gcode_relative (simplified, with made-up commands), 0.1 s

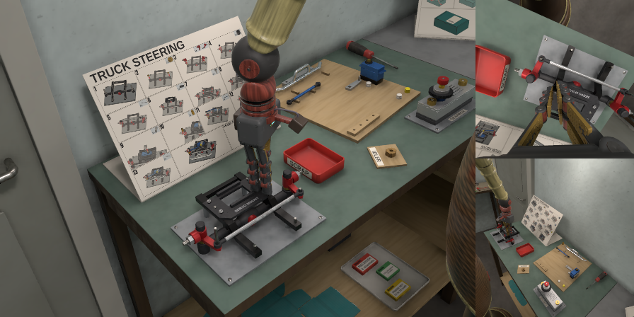R 447 337 958, 0 -1 -100, -48 88 0, 8. Base. Camera -200 773 1621, 68 -40 -61, -55 -83 -7

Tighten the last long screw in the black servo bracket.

G91 G1 X-0.3 Y1.4 Z-0.1 A0.1 B-0.2 C-10.9 S7.4
